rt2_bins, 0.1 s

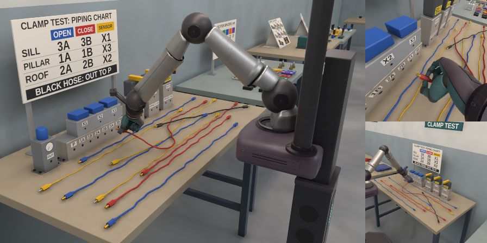R 674 70 59, 44 19 -88, 23 -97 -10, 3, tips 19 34 106, 18 58 107, 7 46 63, -10 43 56, -22 42 51. Base. Camera -234 1180 671, 46 -81 -37, -87 -50 2

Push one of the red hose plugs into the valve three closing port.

0 134 116 123 128 132 120 255 128 128 128 128 128 128 128 128 128 128 128 128 128 128 128 128 128 128
